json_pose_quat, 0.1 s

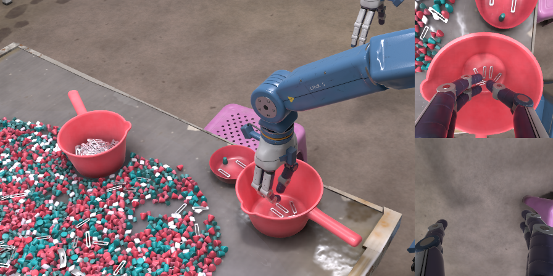R 658 -225 22, 0 0 -100, 0 100 0, 126, tips 0 -75 146, 12 74 147, -12 74 147. L 509 488 74, 1 0 -100, -15 -99 0, 5, tips 0 12 145, 12 -11 147, -12 -11 147. Camera 89 1127 891, 51 -55 -66, -78 -62 -8
{"right": {"position": [0.658, -0.225, 0.022], "rotation": [0.002, 0.000, -1.000, 0.000], "gripper": 0.126, "thumb": [0.000, -0.075, 0.146], "index": [0.012, 0.074, 0.147], "middle": [-0.012, 0.074, 0.147]}, "left": {"position": [0.509, 0.488, 0.074], "rotation": [0.000, 0.997, -0.076, 0.004], "gripper": 0.005, "thumb": [0.000, 0.012, 0.145], "index": [0.012, -0.011, 0.147], "middle": [-0.012, -0.011, 0.147]}}

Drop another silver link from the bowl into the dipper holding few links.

{"right": {"rotation": [0.001, 0.000, -1.000, 0.000]}, "left": {"position": [0.516, 0.484, 0.094], "rotation": [0.001, 0.997, -0.081, 0.004], "thumb": [0.000, 0.012, 0.146], "index": [0.012, -0.010, 0.147]}}
